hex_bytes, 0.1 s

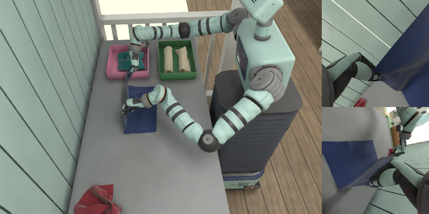R -180 918 1030, -43 90 0, 19 9 -98, 0, tips 12 34 106, 17 42 105, 2 42 106. L -178 927 751, -44 90 -9, 90 44 2, 0, tips 12 -33 106, 16 -40 105, 3 -40 106. Base. Camera 1067, -1 76 65, 100 2 0

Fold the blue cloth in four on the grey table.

88D80F8047FB8257EBFFF8008008008008008008008008007F287D813800800800FFF800800800800800800800800800800800800
